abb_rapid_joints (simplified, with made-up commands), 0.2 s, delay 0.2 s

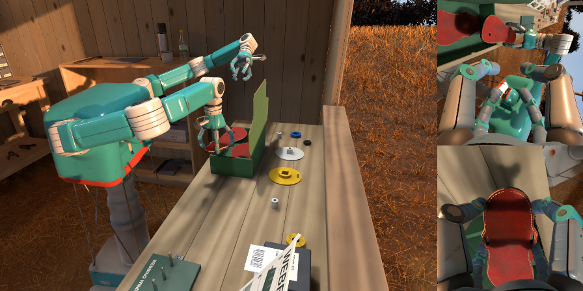R joints 107 38 -78 87 105 -91 -35, 477 -68 948, 2 -2 -100, -28 96 -3, 86, tips 0 -45 124, 41 0 123, 0 54 126, -58 0 125. L joints 92 64 -53 57 -34 97 -21, 535 251 1132, -12 -85 -51, 65 -45 61, 40, tips 0 27 123, 27 0 123, 0 -27 123, -26 0 123. Torso joints 324. Base. Camera 660 -960 1401, -17 88 -45, 98 17 -5
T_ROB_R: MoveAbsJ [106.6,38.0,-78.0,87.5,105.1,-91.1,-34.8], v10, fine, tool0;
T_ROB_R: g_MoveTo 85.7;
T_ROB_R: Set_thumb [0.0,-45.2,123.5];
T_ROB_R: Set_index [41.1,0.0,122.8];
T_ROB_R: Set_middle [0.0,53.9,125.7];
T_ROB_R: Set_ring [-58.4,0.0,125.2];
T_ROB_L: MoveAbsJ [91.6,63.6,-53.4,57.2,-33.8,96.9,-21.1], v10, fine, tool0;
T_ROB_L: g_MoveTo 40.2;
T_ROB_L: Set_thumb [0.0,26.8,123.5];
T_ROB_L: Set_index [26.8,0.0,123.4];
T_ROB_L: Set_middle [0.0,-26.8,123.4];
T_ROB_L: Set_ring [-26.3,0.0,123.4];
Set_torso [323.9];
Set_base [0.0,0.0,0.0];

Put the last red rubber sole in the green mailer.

T_ROB_R: MoveAbsJ [107.4,19.3,-78.5,59.3,103.3,-91.4,-61.4], v600, fine, tool0;
T_ROB_R: g_MoveTo 70.9;
T_ROB_R: Set_thumb [0.0,-29.0,120.8];
T_ROB_R: Set_index [13.1,-6.0,115.8];
T_ROB_R: Set_middle [1.0,29.9,124.7];
T_ROB_R: Set_ring [-27.4,-7.0,124.2];
T_ROB_L: MoveAbsJ [91.4,63.7,-53.3,57.3,-33.7,96.9,-21.1], v10, fine, tool0;
T_ROB_L: g_MoveTo 40.3;
T_ROB_L: Set_thumb [0.0,26.3,123.6];
T_ROB_L: Set_index [26.7,0.0,123.5];
T_ROB_L: Set_middle [0.0,-26.7,123.5];
T_ROB_L: Set_ring [-26.7,0.0,123.5];
Set_torso [325.0];
Set_base [-0.2,0.0,0.0];
